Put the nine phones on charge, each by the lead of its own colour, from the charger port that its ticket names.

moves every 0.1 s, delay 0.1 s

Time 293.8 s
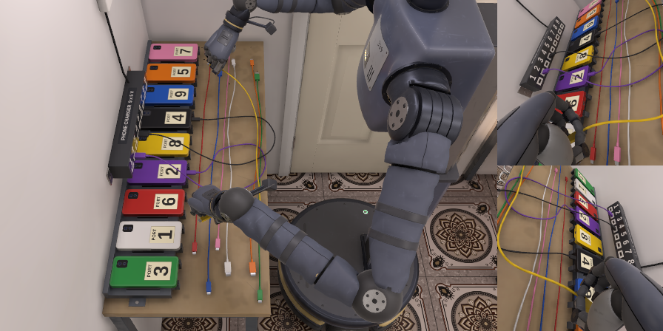C556 R478759511477597512456500410000t518541607i519553608m507546562r490543555l478542550e569727554 L478759388491600496555501417000t518460607i519447608m506455562r490457555l478458550e557717322

R464498466499485500500t504521484i505480484 L463494537501517500500t502482487i503516488m500500501
R464498466499485501500 L462494537502516500500t503480485i504518486
R464499466500486501500 L463494536502515500500t504478484i505520485
R465499468500487501500 L465495534501515500500
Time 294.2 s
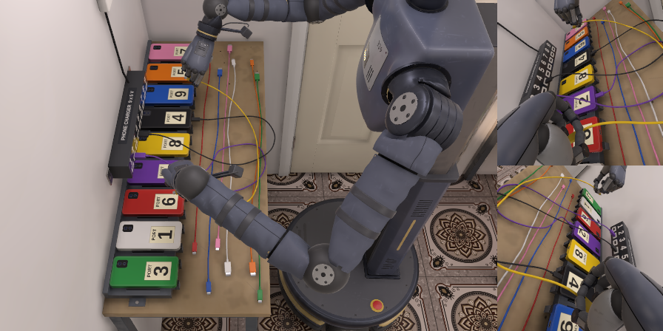C556 R462759496475597506478500403000t518541607i519553608m507546562r490543555l478542550e548728543 L461757404491600500532503405000t518459607i519447608m506455562r490457555l478458550e536720338

R467500475500488501500 L469497526501513500500
R470502484500491501500 L474500518501510500500
R475503492500494501500 L480502509501507500500
R479504497500496501500 L486503502500504500500
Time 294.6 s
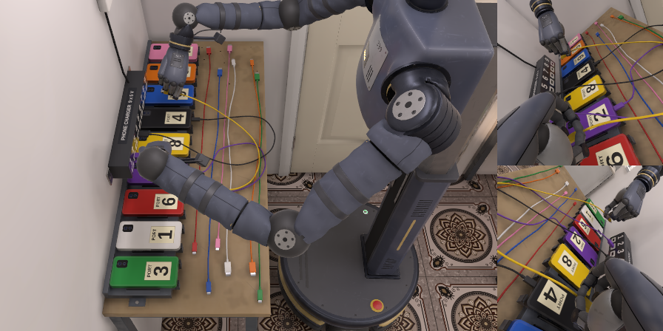C556 R447759485474596501495500400000t518541607i519553608m507546562r490543555l478542550e531723531 L447755416492600503513504401000t518459607i519448608m506455563r490457555l478458550e520717354

R485503499500497501500t503520486i504482486 L490503499500502501500t503480485i504518486
R491502500t502516490i503485490m500500499 L494501500500502501500t502484489i503515490m500500499
R496501500t501511493i502489493r500501499 L497500500t501488493i502511493l500499499
Ri502490493 L500500500t501489493i502510493
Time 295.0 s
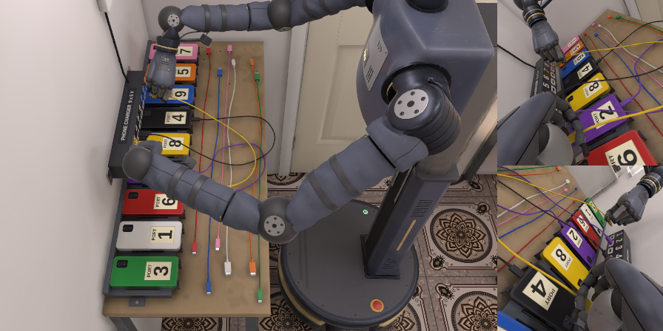C556 R440761484473596500500500400000t518541607i519553608m507546562r490543555l478542550e525720526 L443757417492600504508504400000t518459607i519447608m506455562r490457555l478458550e516714359

Rt501511493 Ll500500501
Rm500500501r500500501 Lm500500501
hold
hold
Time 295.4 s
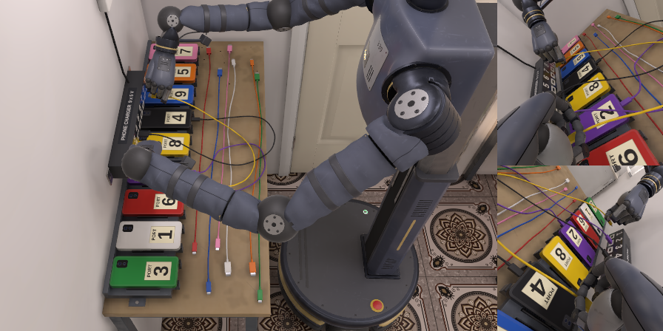C556 R439761484473596500500500400000t518541607i519553609m507546562r490544555l478542550e525719526 L442757417492600504507504400000t518460607i519447608m506455562r490457555l478458551e516714359

R498500500
R497500500 Lr500500501
R495500500
R494500500500499500500
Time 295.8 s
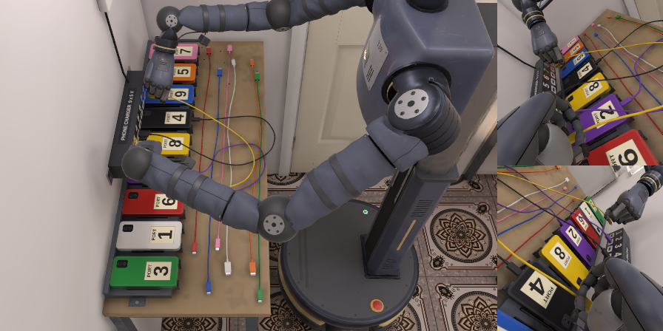C556 R438761484473596500500500400000t518541607i519553609m507546562r490544556l478542550e524719525 L442757417492600504507504400000t518460607i519447608m506455563r490457556l478458551e516714359

R494499500
R495499499
R496499500
R496499500t502513492i503487492
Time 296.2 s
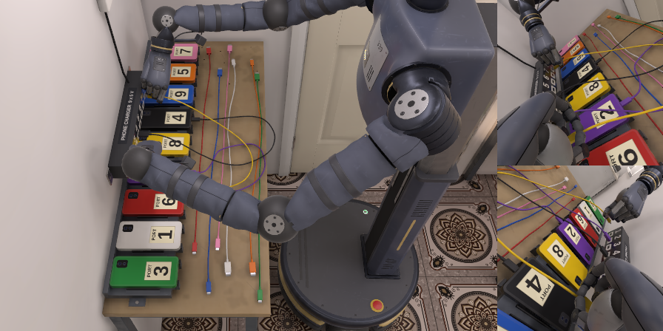C556 R436761484473596500501500400000t518541607i519553609m507546562r490544556l478542550e522717524 L443757417492600504507504400000t518460607i519447608m506455563r490457556l478458551e516714359

Rt502515490i503486490
Rt503517488i504484488
Rt503519487i504482487
Rt503520485i504481485
Rt504521484i505480484
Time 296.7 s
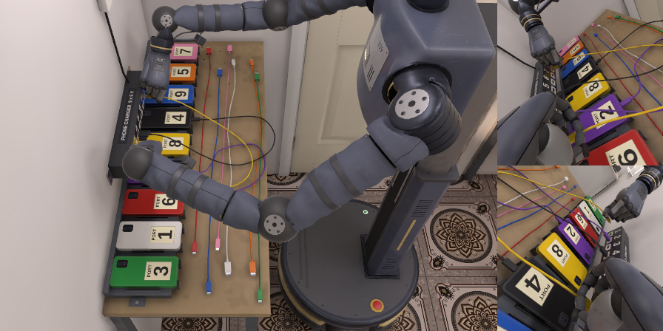C556 R436761484473596500501500400000t518541607i519553608m507546562r490544556l478542550e521717523 L443756417492600504507504400000t518460607i519447608m506455563r490457556l478458551e516714359

R497500501500500503500t503521484
R496499501500500505500
R494499502500500505500
R492499501500500504500i505480485
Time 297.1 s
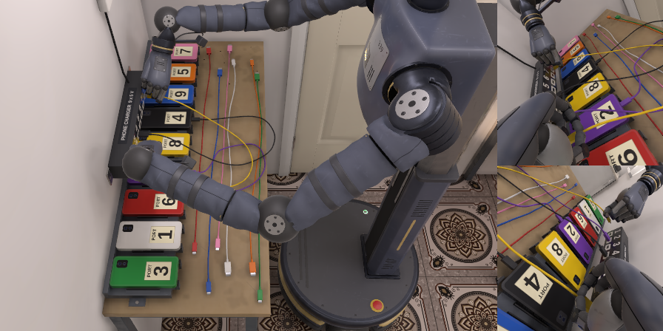C556 R436761484469595500501500400000t518541607i519553608m507546562r490544556l478542550e523718524 L443756417492600504507504400000t518460607i519447608m506455563r490457556l478458551e516714359

R489499501
R488500500
R488499500
R487498501
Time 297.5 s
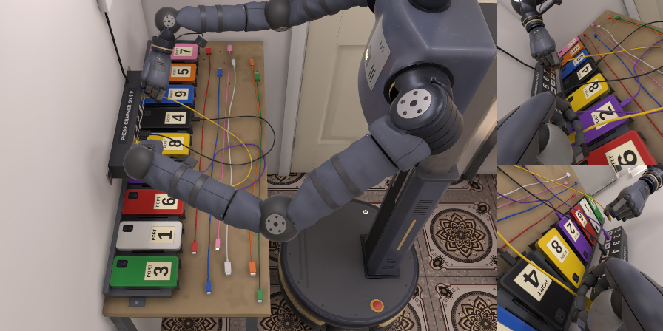C556 R434761485466594500502500400000t518541606i519553608m507546562r490544556l478542550e522718524 L443756417492600504507504400000t518460607i519447608m506455563r490457556l478458551e516714359

R490500501
Rt503521485
hold
hold
R494500501t503519487i504482487m500499501r500499501l500500501 Lt501491495i502508495
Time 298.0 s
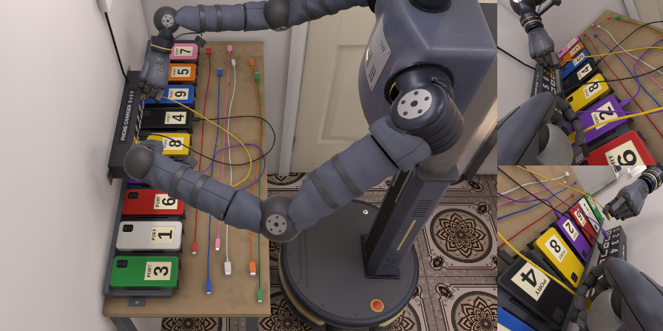C556 R434761484467594500502500400000t518541606i519553608m507546562r490544556l478542550e522717523 L443756417492600504507504400000t518460607i519447608m506455563r490457556l478458551e516714359

R497500501t501510493i502491493m500500502r500498504l501498502 Lt500493496i501506496
R500500501t500499498i500501498m500497507r500498507l501498506 Lt500494497i499505497
R502500501t499495500i499505500m500500508r500498508 L499501501t499495497m500500501
R504498501t499495501i498505501m500500506l500499503 L505502505502500500500t500496497i500504497m500501502r500501501l501501501
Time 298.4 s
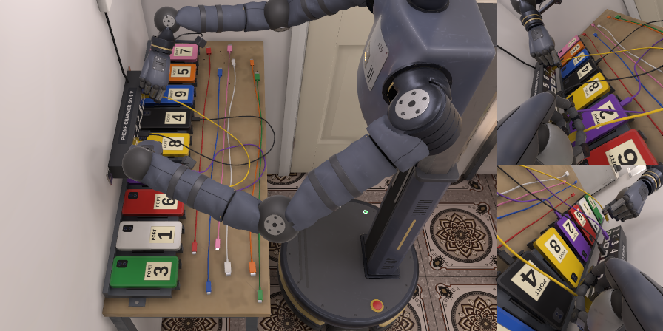C556 R434761484466594500501500400000t518540606i519554607m507544565r490542560l479540553e523718524 L443757417492600504507504400000t518460607i520447609m506455563r490457556l478458551e516714359

R506496501t500495501i499505501m500500505r500499503l500500502 L512504512504500500500i500504498m500501503r500501502l501501502
R509492501499500500500t500498500i500501500l500500502 L521508521506500500500t500496498m500501503r500501503l501501502
R512488501497499501500 L528511528508499500500m500500503l501501502
R515485501494497502500t500501500l500500502 L533513532510499499500m500500502r500501502
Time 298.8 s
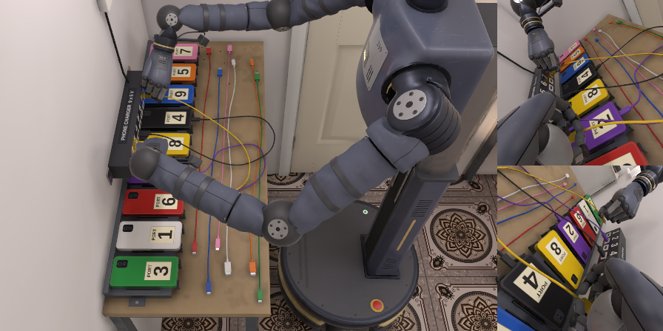C556 R436759485466594499501500400001t518535606i518559608m507543573r490540566l479540557e525719526 L447759422492599509507510401000t517460607i519447609m506456566r490458558l478459553e520718359

R519485500491495503500 L535513534511499499500
R521488500488493504500 L535513535511499500500l500500501
R523492500486491504500 L534514534511500500500
R522497501485491504500 L531517534510500499500
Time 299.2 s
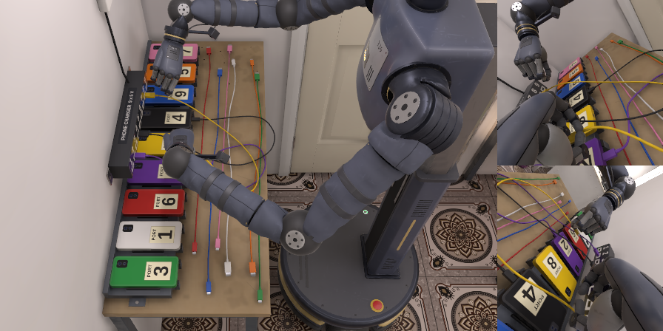C556 R444753484462591485509487401000t518536606i518559608m507543574r490540566l478540559e532723532 L462764437493597524509525404000t517460607i519447609m506456567r490459560l479460554e530729359

R519503501484491505500 L525520533510500499500
R515512500484492505500 L514525531510500500500
R512520500485492504500 L503530526508499500500
R510523500486491504500 L494527518506499499500
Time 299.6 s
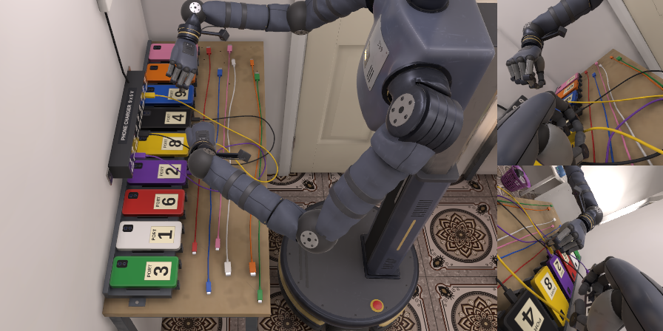C556 R453753483459582459523466409000t518536606i518559608m507543574r490540566l478540559e540729533 L473773452494592539509539408000t517460607i519447609m506456567r490459560l478460555e539738366

R508522499486492504500 L490520510m500500501
R507517499489495503500 L491512504501500500500
R505511499494497502500 L494506501
R503505500497498502500
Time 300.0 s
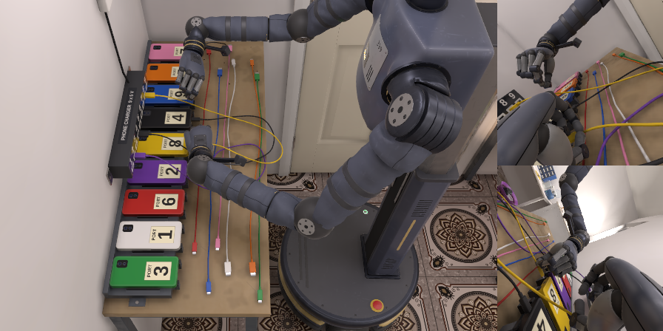C556 R457762483461569439535450421000t518536606i518559608m507543574r490540566l478540559e541732529 L470782458494590544510544411000t517460607i519447609m507456568r490459560l478460555e538739374

R501501499499499501500 L499500499500500501500
L500500499
hold
R500500500
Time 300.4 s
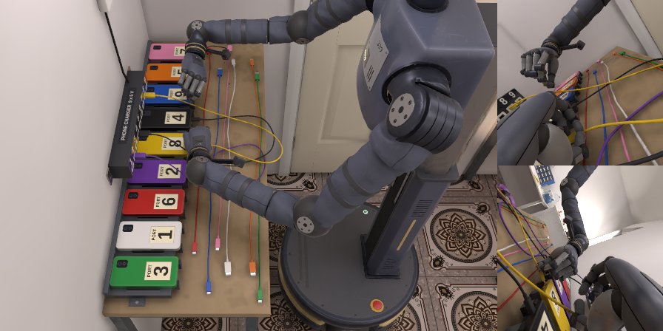C556 R457763482460567437537449423000t518536606i518559608m507543574r490540566l478540559e540732528 L469783458494590544510544411000t517460607i519447609m507456568r490459560l478460555e538739375

Lt501495497i501505497
Lt501492495i501508495m500500499
Lt502489493i502511493m500500498r500499498l500499498
L499500500497500500500t502488493m500500497
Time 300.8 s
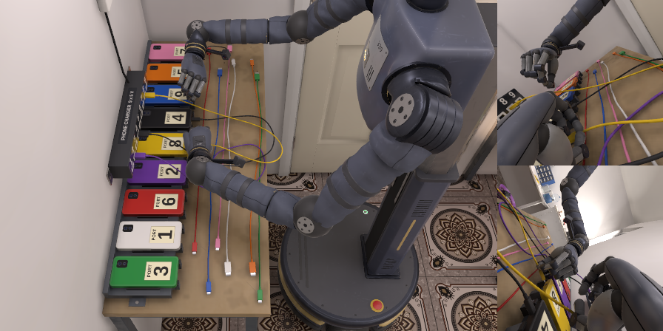C556 R457763482461567437537449423000t518536606i518559608m507543574r490540566l478540559e540732528 L469783458493590544510544411000t517460607i519447609m507456568r490459560l478460555e538739375

L499499500493500500500m500500497r500499497l501499498
L499499501489501500500l500499498
L499500501486501500500i501511493m500499498
L499499501485501500500r499499499
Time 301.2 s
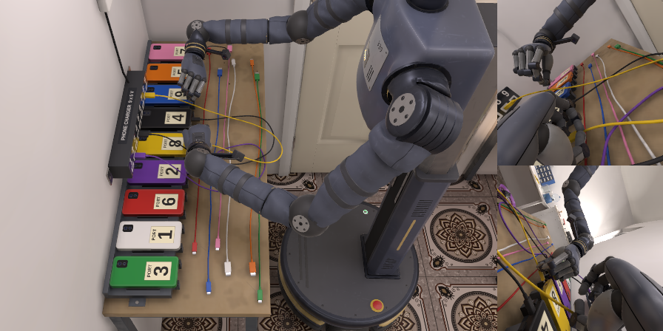C556 R457763482461567437537449423000t518536606i518559608m507543574r490540566l478540559e540732528 L469783458494594532509533406000t518460607i520447609m507456564r490457557l478458552e535737374

L499499501484500500500t501487492i501512492
L499499502484500500500t501489493i502511493
L499499502485501500500r500500499
L499500501488501500500
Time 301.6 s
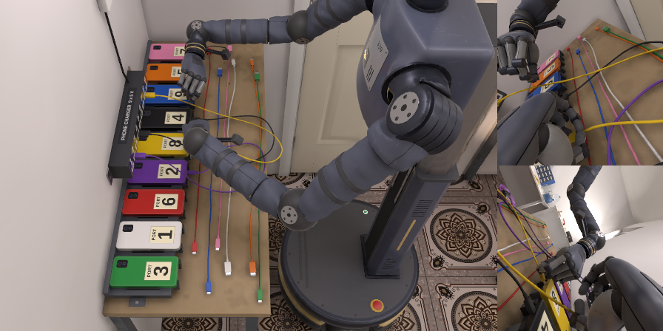C556 R457763482461567437537449423000t518536606i518559608m507543574r490540566l478540559e540732528 L468783458494599509509510401000t518460607i520447609m507455563r489457556l478458551e529733376

L500500500491500500500t501488493
hold
Lt501487492i501512492
hold
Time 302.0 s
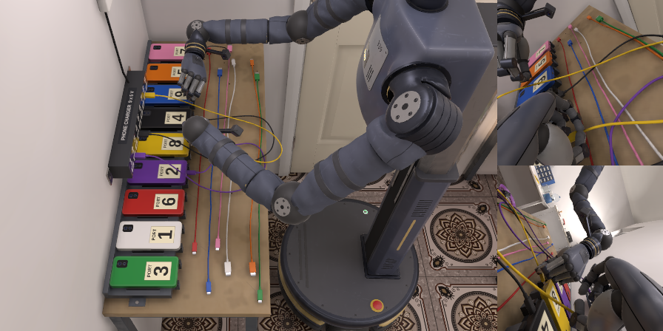C556 R457763482461567437537449423000t518536606i518559608m507543574r490540566l478540559e540732528 L468783457494600498508499400000t518460607i520447609m507455563r490457556l478458551e526731378

hold
Lt502486491i502513491
hold
L500500500498500500500t502485491i503514491
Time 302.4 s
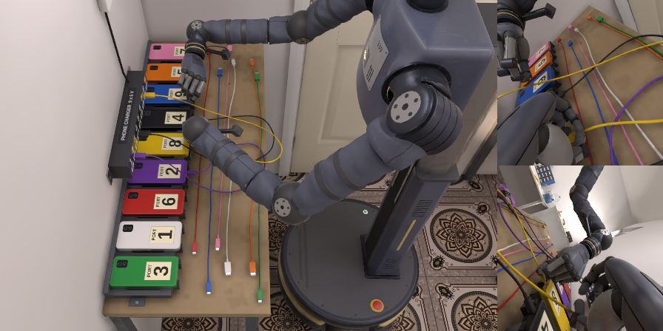C556 R457763482461567437537449423000t518536606i518559608m507543574r490540566l478540559e540732528 L468783457494600499508499400000t518460607i519447609m507455563r490457556l478458551e526731378

L499500500494501501500t502485490i503514490
L498500501490501501500
L498500501488500501500
L497500501490500501500t502486491i503513491m500500499l501500499
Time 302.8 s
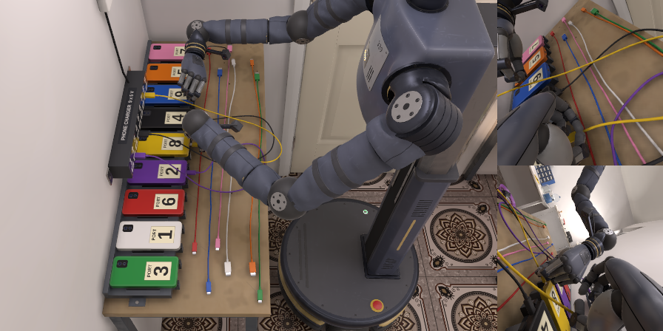C556 R457763482461567437537449423000t518536606i518559608m507543574r490540566l478540559e540732528 L468783457493599488508488401000t517460607i519447609m507455563r490457556l478458551e524729380

L495500500t501489493i502511493
L494500499
L494499499t501488492
L494499500t502485491i502513491
